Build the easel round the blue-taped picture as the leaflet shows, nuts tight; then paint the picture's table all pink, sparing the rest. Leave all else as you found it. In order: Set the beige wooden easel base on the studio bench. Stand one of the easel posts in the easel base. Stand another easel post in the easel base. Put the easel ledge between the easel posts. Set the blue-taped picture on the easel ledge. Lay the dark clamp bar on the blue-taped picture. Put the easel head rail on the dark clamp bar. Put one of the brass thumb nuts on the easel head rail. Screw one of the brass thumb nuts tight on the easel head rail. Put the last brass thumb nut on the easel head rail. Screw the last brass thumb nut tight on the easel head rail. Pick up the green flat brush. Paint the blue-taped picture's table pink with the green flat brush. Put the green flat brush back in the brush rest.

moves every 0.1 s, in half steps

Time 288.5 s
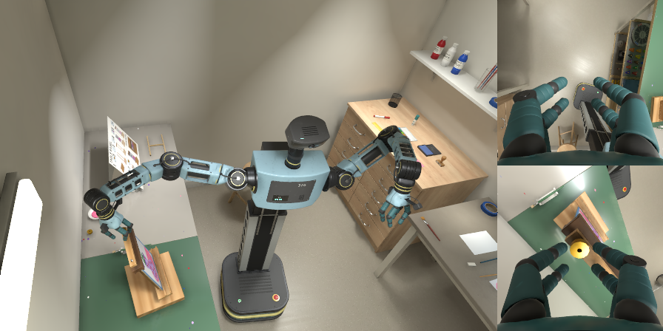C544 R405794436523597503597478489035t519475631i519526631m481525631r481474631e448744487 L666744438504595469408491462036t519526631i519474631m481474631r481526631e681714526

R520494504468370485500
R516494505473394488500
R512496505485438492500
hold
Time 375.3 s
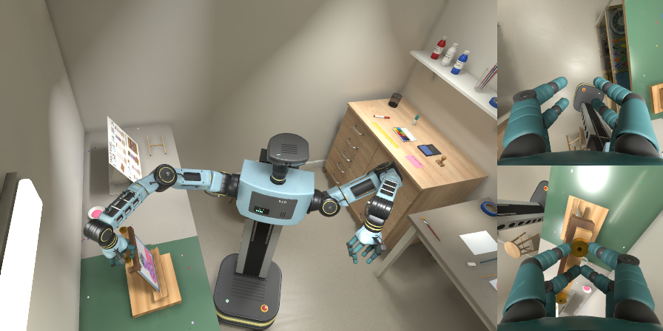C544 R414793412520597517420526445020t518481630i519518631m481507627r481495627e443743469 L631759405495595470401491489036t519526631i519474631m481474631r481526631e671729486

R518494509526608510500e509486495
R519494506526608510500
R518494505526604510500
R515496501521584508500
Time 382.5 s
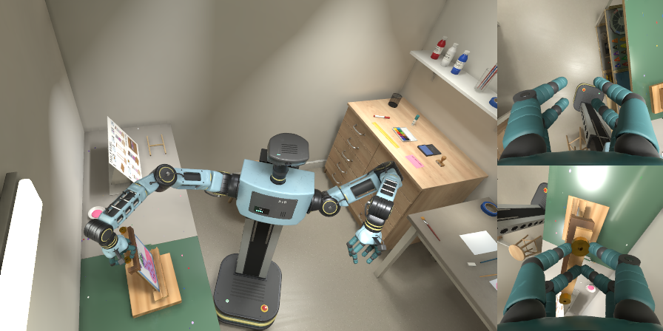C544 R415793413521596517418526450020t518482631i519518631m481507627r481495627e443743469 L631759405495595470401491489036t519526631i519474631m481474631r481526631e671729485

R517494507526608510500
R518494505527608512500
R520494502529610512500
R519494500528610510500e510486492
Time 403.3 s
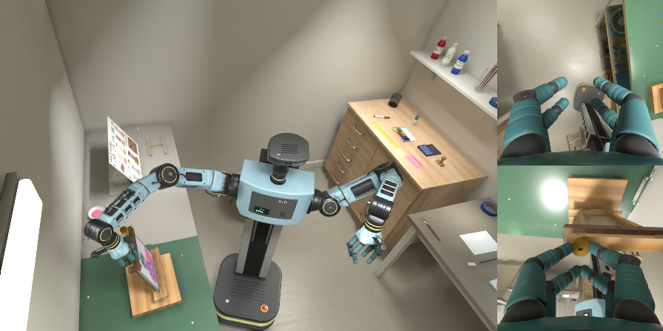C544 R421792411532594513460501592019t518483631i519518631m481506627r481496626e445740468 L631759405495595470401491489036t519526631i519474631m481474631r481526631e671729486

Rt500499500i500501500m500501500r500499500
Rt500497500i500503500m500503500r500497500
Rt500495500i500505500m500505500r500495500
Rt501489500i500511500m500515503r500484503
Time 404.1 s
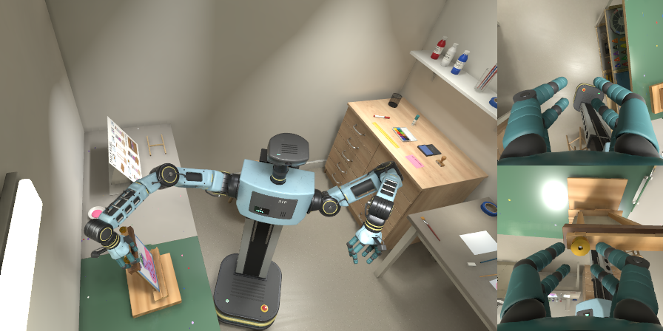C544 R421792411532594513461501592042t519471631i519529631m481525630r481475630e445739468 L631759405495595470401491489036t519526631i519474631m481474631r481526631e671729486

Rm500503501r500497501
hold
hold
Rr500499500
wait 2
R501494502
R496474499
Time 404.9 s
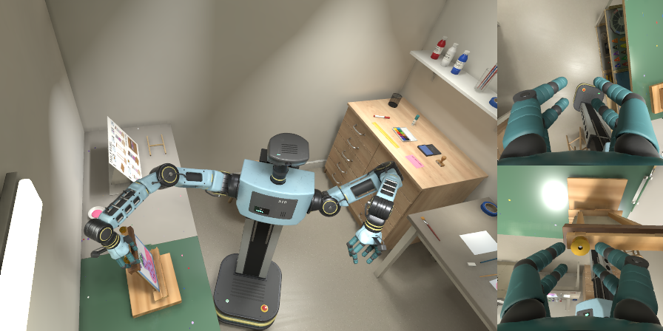C544 R421792411532594512461501592041t519472631i519529631m481528631r481472631e445739468 L631759405495595470401491489036t519526631i519474631m481474631r481526631e671729486

R491452497
R486438496e512510467
R486438496
R491456499
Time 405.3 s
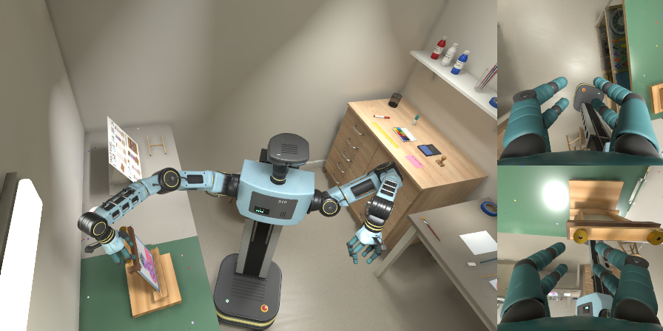C544 R418781409532594512461501592041t519472631i519529631m481528631r481472631e447740464 L632759405495595470401491489036t519526631i519474631m481474631r481526631e671729486

hold
hold
hold
hold
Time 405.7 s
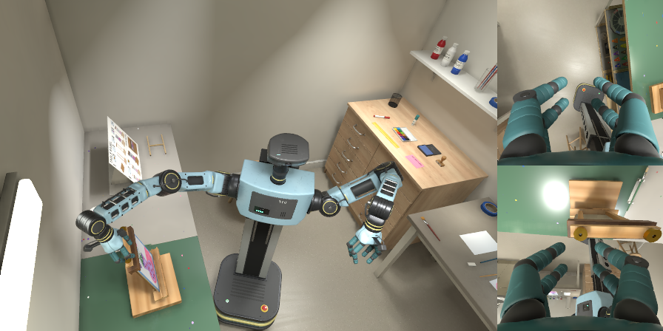C544 R418780409532594512461501592041t519472631i519529631m481528631r481472631e448741462 L631759405495595470401491489036t519526631i519474631m481474631r481526631e671729486

hold
R520484508t500505500i500495500m500495500r500505500
R540470514
R562452522t500505500i500495500m500495500r500505500
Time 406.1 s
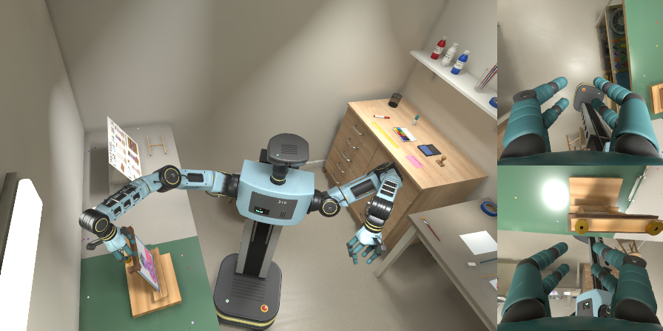C544 R422777410532594513461501592033t519476631i519525631m481524631r481476631e447738465 L631759405495595470401491489036t519526631i519474631m481474631r481526631e671729486

R574440528i500496499m500495499r500505499
R584432532t500510497i500485495m500485495r500515495
R588430530t500504499i500494499m500494499r500506499
R587432528t500499501i500501501m500503501r500498501
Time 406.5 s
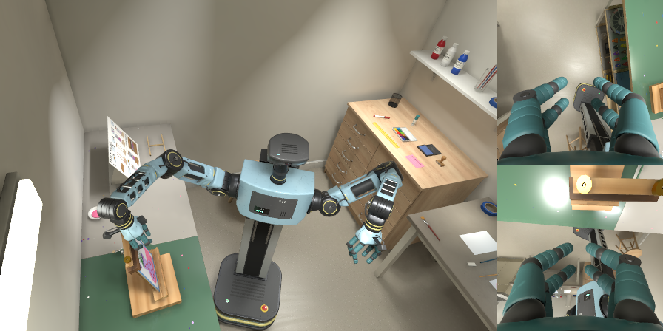C544 R437766415531594512461501592017t519483629i519516629m481515629r481485629e448731476 L632759405495595470401491489036t519526631i519474631m481474631r481526631e671729485

R585432529
R585432529
R583434530i500503501
R569444526
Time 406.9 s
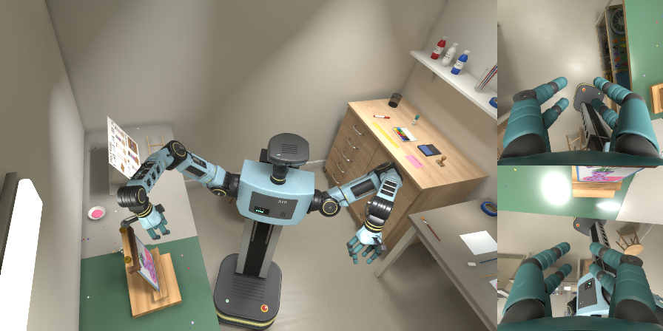C544 R451754420531594512461501592027t519478631i519521631m481522631r481479631e450725484 L632759405495595470401491489036t519526631i519474631m481474631r481526631e671729485

R553458521r500499500
R530476513
R513490506
hold
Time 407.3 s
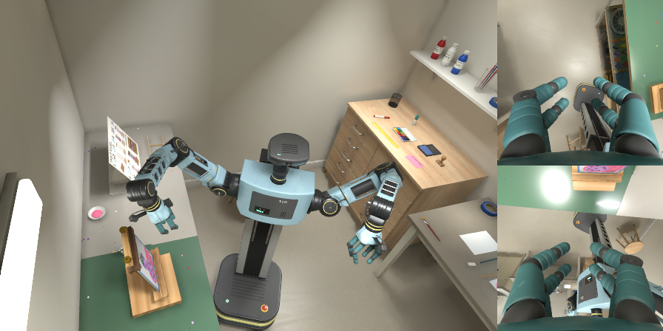C544 R456750421532594512461501592027t519478631i519522631m481522631r481478631e452723486 L632759405495595470401491489036t519526631i519474631m481474631r481526631e671729485

hold
hold
hold
hold
B498499500
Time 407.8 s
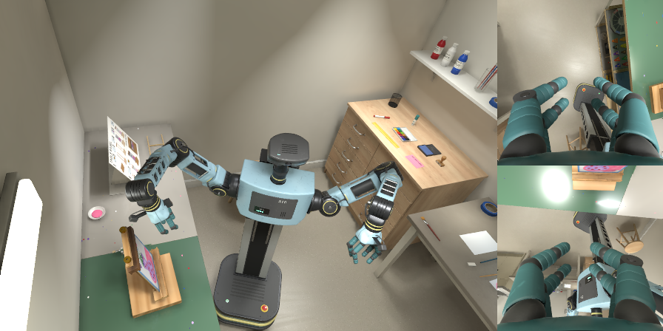C544 R456750422532594513461501592027t519478631i519522631m481522631r481478631e452723486 L632759405495595470401491489036t519526631i519474631m481474631r481526631e671729485

B490496501
B480492502
B469488502
B460485503
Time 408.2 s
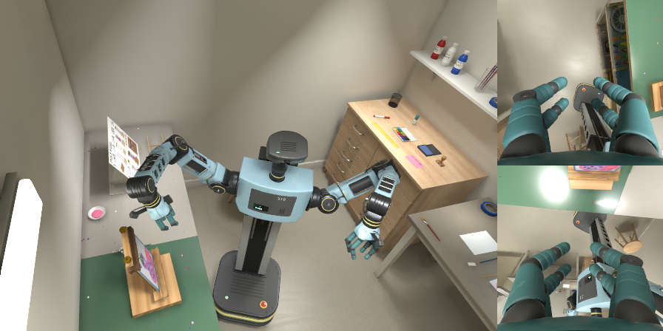C544 R455750428532594513461501592027t519478631i519522631m481522631r481478631e450723494 L631760412495595470401491489036t519526631i519474631m481474631r481526631e669730495

B451482504
B445479505
B441477505
B439476505
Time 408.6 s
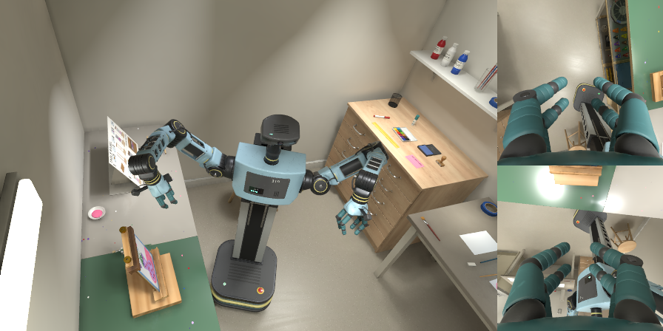C544 R451750452532594513459501591027t519478631i519522631m481522631r481478631e445723516 L626759439495595469401491488036t519526631i519474631m481474631r481526631e664729520

B438476505
B439477505
B442478504
B447480504
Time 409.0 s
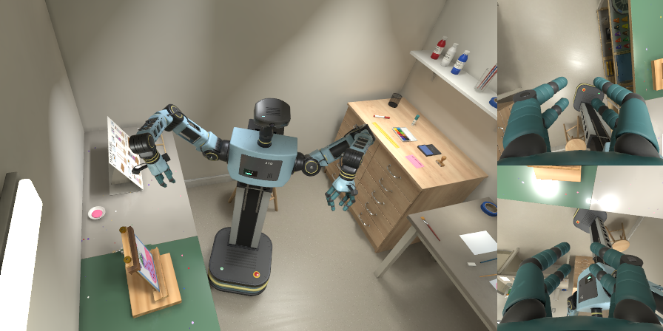C544 R445750478532594513458501591027t519478631i519522631m481522631r481478631e439723542 L621759467496595469401491486036t519526631i519474631m481474631r481526631e658729548

B454482504
B463486503
B473490502
B483494501
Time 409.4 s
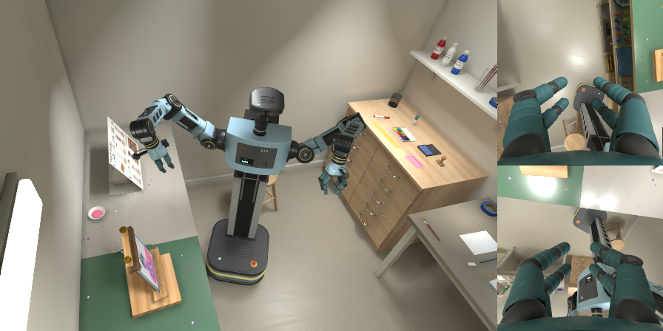C544 R441750495532594513457502590027t519478631i519522631m481522631r481478631e435723558 L617759486496595469401491485036t519526631i519474631m481474631r481526631e654729566

hold
hold
hold
hold
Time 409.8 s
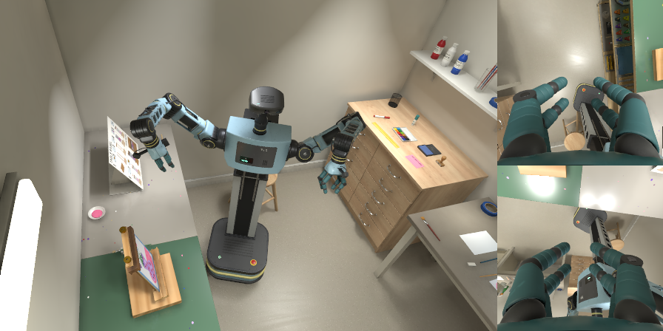C544 R442750495532594514457501590027t519478631i519522631m481522631r481478631e434723559 L617759486496595470401491485036t519526631i519474631m481474631r481526631e653729568

hold
hold
R500500506 L500500506
R501510502e501510497 L501510502e499508498
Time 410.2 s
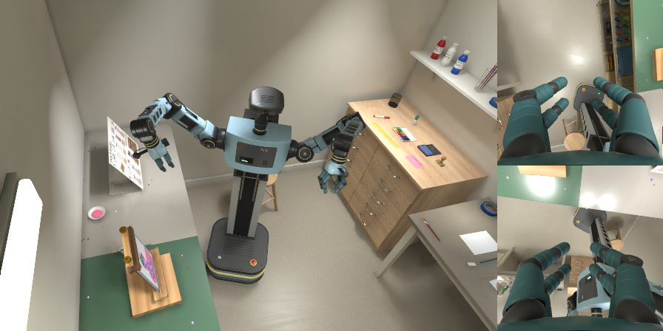C544 R441750496532594514457501590027t519478631i519522631m481522631r481478631e434723560 L617759487496595469401491485036t519526631i519474631m481474631r481526631e653729568

R501524497e501524497 L501526497e499524498
R502542499e500542500 L502542499e500540500
R501556502e497552503 L501556502e503552501
R500560506e495554504 L499560504e503556501
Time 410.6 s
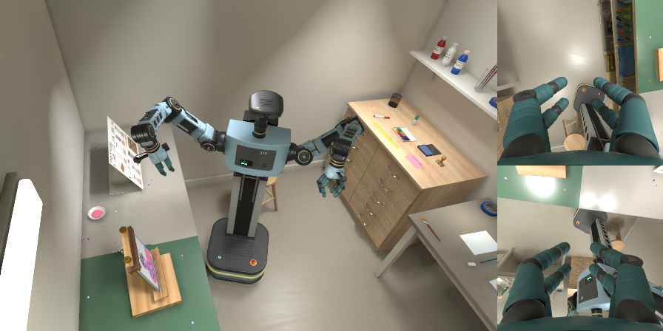C544 R442757495532594514457501590027t519478631i519522631m481522631r481478631e434729560 L617766486496595470401491485036t519526631i519474631m481474631r481526631e653735568

R500554506e498552501 L499554504e502554499
R501550504e500550500 L501550504e499550498
R501548502e501550497 L501548502e499548498
R501550502e499550498 L501550502e500550500
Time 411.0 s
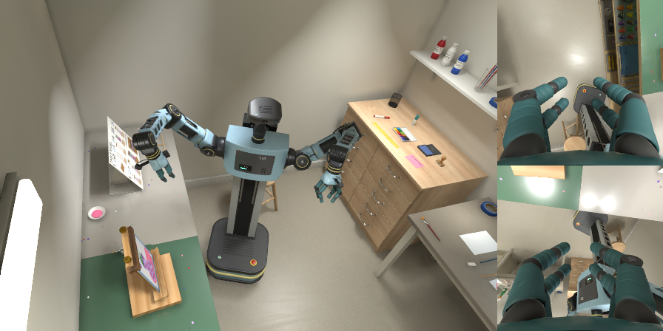C544 R442767495532594514457501590027t519478631i519522631m481522631r481478631e434738560 L617776486496595469401491485036t519526631i519474631m481474631r481526631e654745568

R501548502e501550497 L501548502e499550498
R501538502e505548496 L501538504e497546499
R501522504e504532494 L501522504e496530499
Le497514499
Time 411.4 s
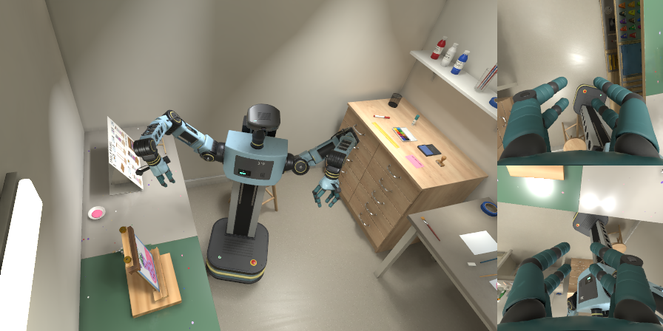C544 R442774495532594514457501590027t519478631i519522631m481522631r481478631e434747559 L617783486496595469401491485036t519526631i519474631m481474631r481526631e653753568

hold
R501500502
hold
hold
R493508504494486500500
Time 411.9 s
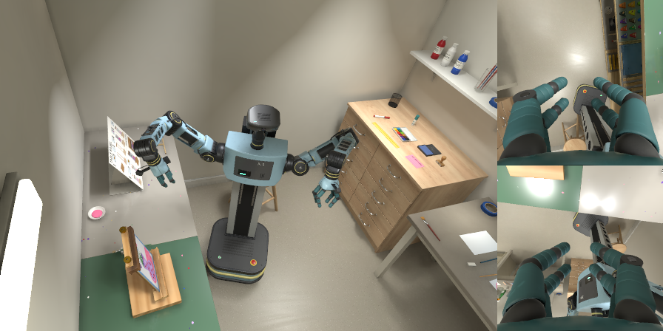C544 R442774495532594514457501590027t519478631i519522631m481522631r481478631e434747559 L617783486496595469401491485036t519526631i519474631m481474631r481526631e653753568

R484516507487470500500
R471532509481450500500
R462548512479438500500
R458562512477432501500
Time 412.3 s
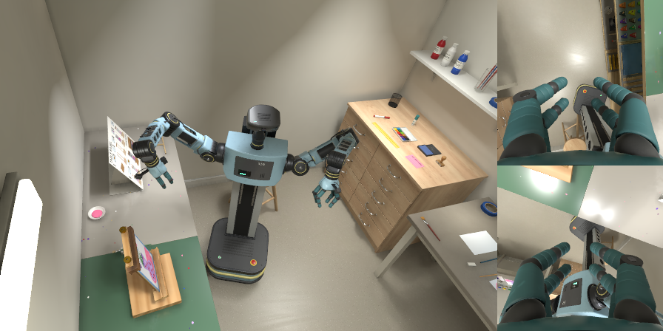C544 R437779496528595512436509576027t519478631i519522631m481522631r481478631e430751562 L618783486496595469401491485036t519526631i519474631m481474631r481526631e653753568

R456568512477430501500
R456574512477430501500
R454578513478430503500
R453582511480428502500e469552523
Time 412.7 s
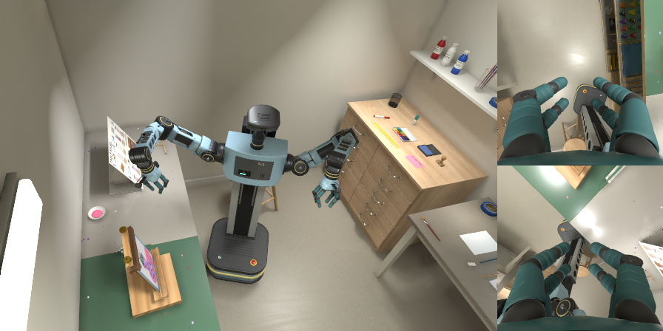C544 R429792498523597510410517540027t519478631i519522631m481522631r481478631e423761566 L617783486496595470401491485036t519526631i519474631m481474631r481526631e653753568

R454584509480428502500e480538521
R454586507482428504500e482540521 L501500502
R456588506483428506500e478552518
R456588506485428505500e477562514
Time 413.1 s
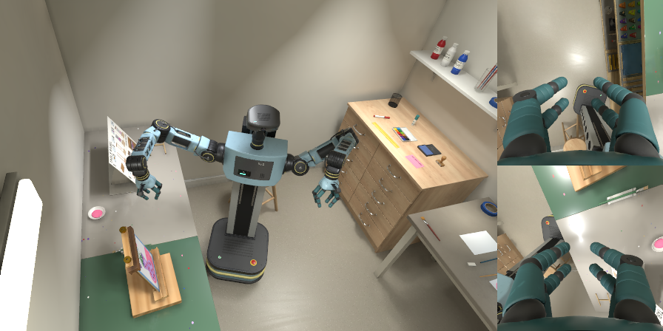C544 R420808499518598508402518495028t519478631i519522631m481522631r481478631e419770569 L617783486496595469401491485036t519526631i519474631m481474631r481526631e653753568

R455590504485426505500
R456592502485426505500
R457592497485426507500e488552508
R460592494488428508500e496520506
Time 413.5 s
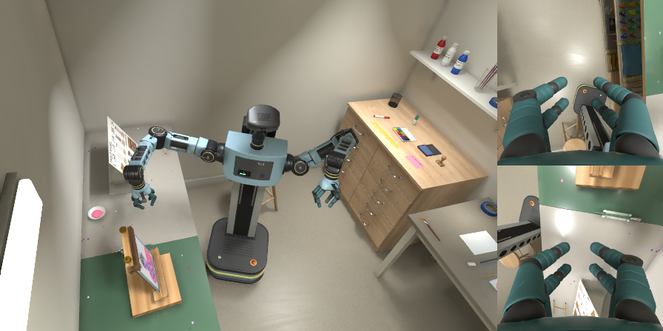C544 R412825499512599505414513450028t519478631i519522631m481522631r481478631e415782571 L617783486496595469401491485036t519526631i519474631m481474631r481526631e653753568

R460592494490428508500e498510501
R461592492490426508500
R462594485490426508500e492562490
R462594481490426509500e493610485
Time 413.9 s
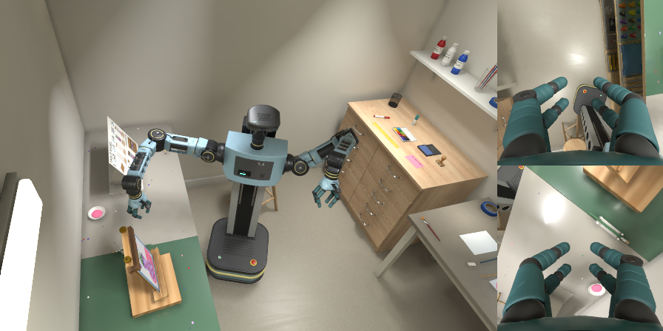C544 R405842497506600504445506417028t519478631i519522631m481522631r481478631e414787571 L617783486496595469401491485036t519526631i519474631m481474631r481526631e653753568

R465594476492428509500e500622481
R468592466493428511500
R474590458495426512500
R480588445495426512500
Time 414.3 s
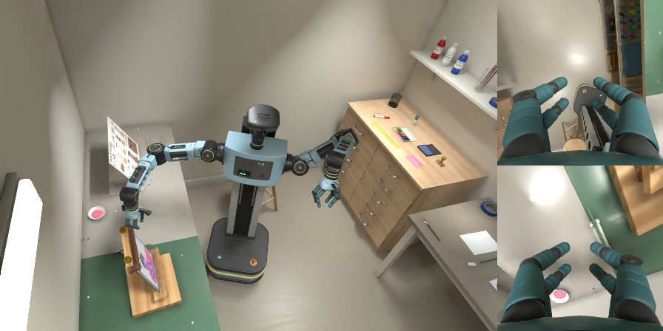C544 R398859492501600501487501401028t519478631i519522631m481522631r481478631e415808566 L617783486496595469401491485036t519526631i519474631m481474631r481526631e653753568

R486582437497428511500
R492566437497442511500
R497546446499456509500
R502524468498476507500
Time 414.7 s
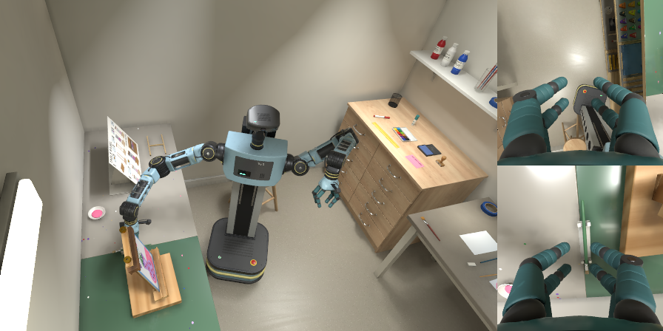C544 R396872480496600499526500403028t519478631i519522631m481522631r481478631e420819555 L617783486496595469401491485036t519526631i519474631m481474631r481526631e653753568

R502508487
hold
R499498503498500501500
hold
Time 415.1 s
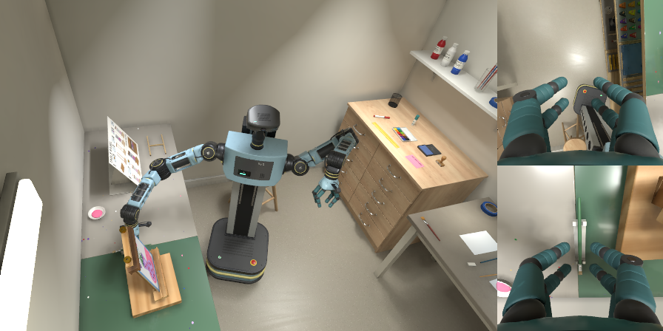C544 R396873479494600498530500405028t519478631i519522631m481522631r481478631e421820553 L617783486496595469401491485036t519526631i519474631m481474631r481526631e653753568

hold
R501512502
R501526502
R501544504
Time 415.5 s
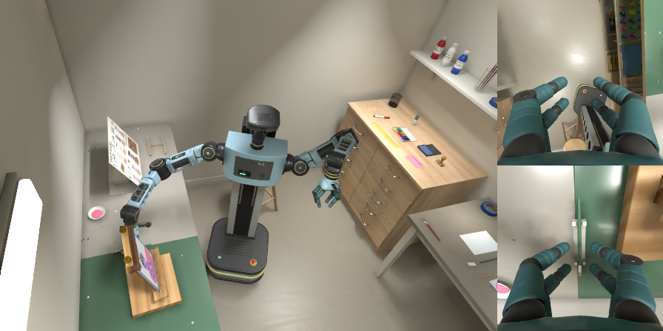C544 R396875478494600498530500405028t519478631i519522631m481522631r481478631e421820553 L617783486496595469401491485036t519526631i519474631m481474631r481526631e653753568

R501554502
R501562502
R501560502
R501550502500500500500
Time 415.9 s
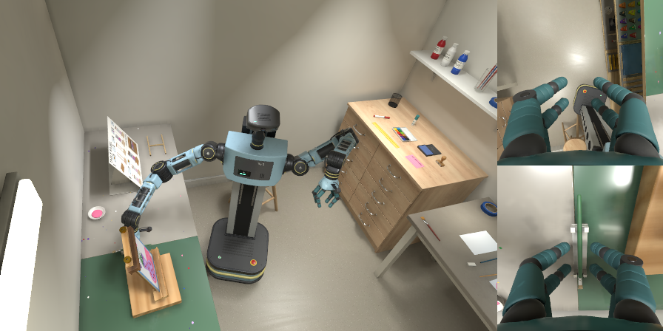C544 R396886478495600498530500405028t519478631i519522631m481522631r481478631e423824552 L617783486496595469401491485036t519526631i519474631m481474631r481526631e653753568

R501536502
R501520502
hold
hold
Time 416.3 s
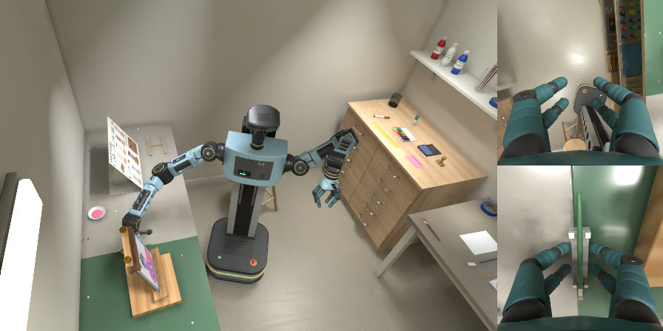C544 R396891479495600498530500405028t519478631i519522631m481522631r481478631e424826551 L617783486496595469401491485036t519526631i519474631m481474631r481526631e653753568

hold
Rt500506500i500495500m500495500r500505500
hold
Rt500506500i500495500m500495500r500505500
Rt500506500i500495500m500495500r500505500
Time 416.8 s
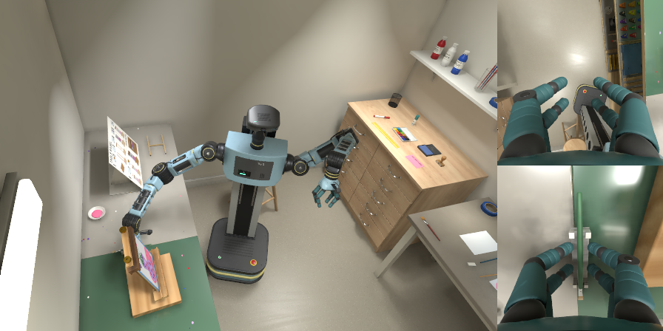C544 R396891479494600498530500405018t519484631i519518631m481518631r481482631e424826551 L617783486496595469401491485036t519526631i519474631m481474631r481526631e653753568

Rt500506500i500495500m500495500r500505500
Rt500506500i500495500m500495500r500505500
Rt500506500i500495500m500495500r500505500
Rt500506500i500495500m500495500r500505500
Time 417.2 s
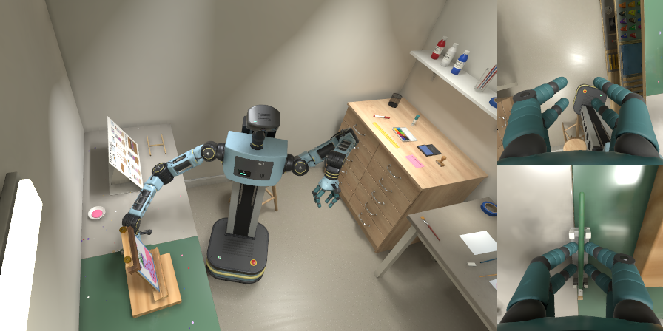C544 R396891479494600498530500405006t519491632i519513631m481513631r481488631e424826551 L617783486496595469401491485036t519526631i519474631m481474631r481526631e653753568

Rt500501500i500499500m500495500r500505500
Rt500500499m500500499r500503500
Rt500513494i500482492m500484492r500515493
Rt500523487i500468480m500470481r500529481
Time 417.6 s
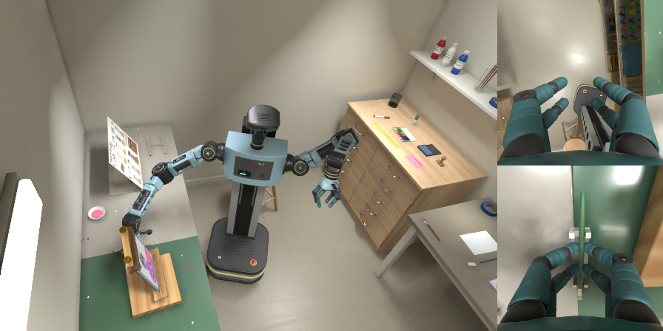C544 R396891479494600498530500405003t519493631i519511631m481511631r481491631e424826551 L617783486496595469401491485036t519526631i519474631m481474631r481526631e653753568

Rt500529481i500459469m500460470r500538470
Rr500537471
Rr500536472
Rm500462471
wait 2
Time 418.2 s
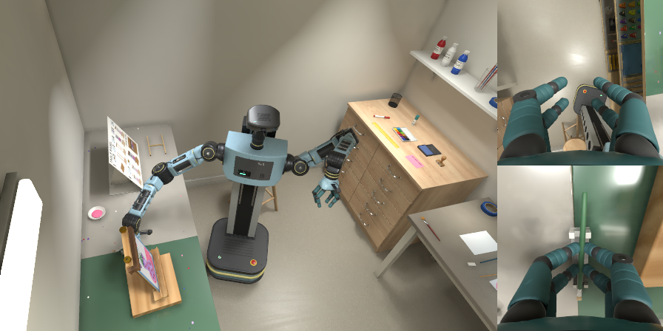C544 R396891479494600498530500405001t519494630i519511631m481510630r481492630e424826551 L617783486496595469401491485036t519526631i519474631m481474631r481526631e653753568

R501468502
R498436501501502502500
R484414489501510504500
R467414477500522506500
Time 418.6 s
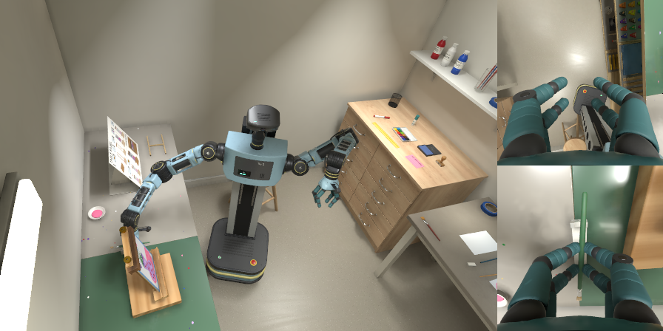C544 R394880478493600499527501404001t519494630i519511631m481510630r481492630e422823552 L617783486496595469401491485036t519526631i519474631m481474631r481526631e653753568

R453432478499540511500
R445454486497558516500t499526483
R444468503494568521500
R444472516492572521500
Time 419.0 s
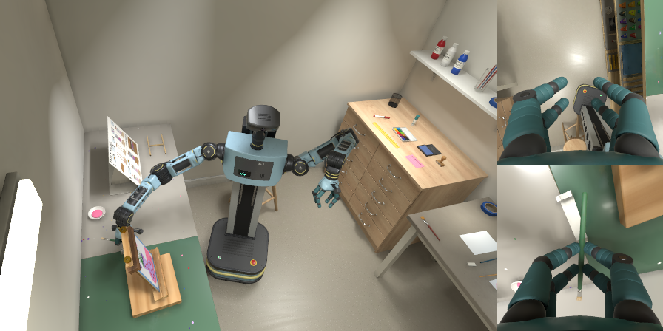C544 R384872475484599501492500400001t519494630i519511631m481510630r481492630e423820546 L617783486496595469401491485036t519526631i519474631m481474631r481526631e653753568

R449470529491572524500
R451470537488572523500
R453470543485570524500
R455470548483570525500
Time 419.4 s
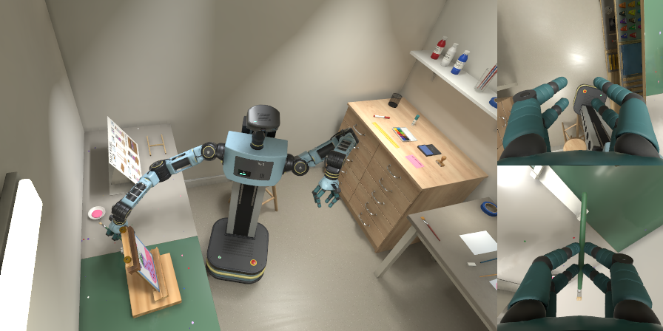C544 R375867482471596504451488414001t519494630i519511631m481510630r481492630e421819549 L617783486496595469401491485036t519526631i519474631m481474631r481526631e653753568

R456470552481568525500
R457470556481568525500
R457468560476566525500e480472555
R457468562475566525500e480464555
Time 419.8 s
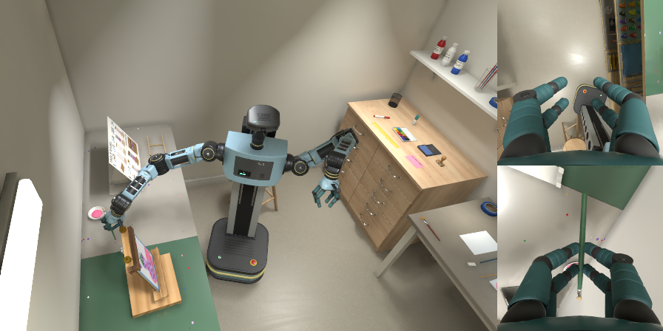C544 R366861492458591506423469444001t519494630i519511631m481510630r481492630e418816558 L617783486496595470401491485036t519526631i519474631m481474631r481526631e653753568

R458470566473566526500
R460472565473564526500
R464474562472558524500e485436551
R471474554473552521500e493464542
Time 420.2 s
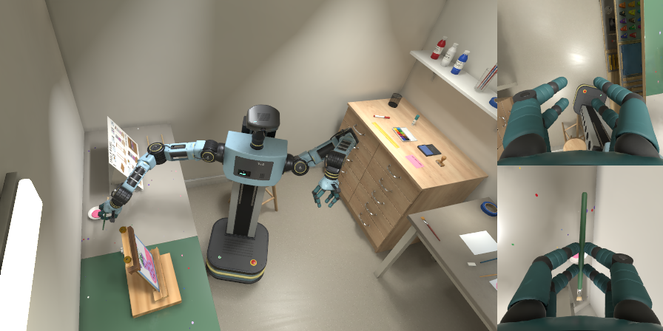C544 R359856503447585509416449483001t519494630i519511631m481510630r481492630e415807569 L617783486496595470401491485036t519526631i519474631m481474631r481526631e653753568

R474476550471550522500e504516539
R469476559468552525500e514556542
R462476569465556528500
R459476574461558529500
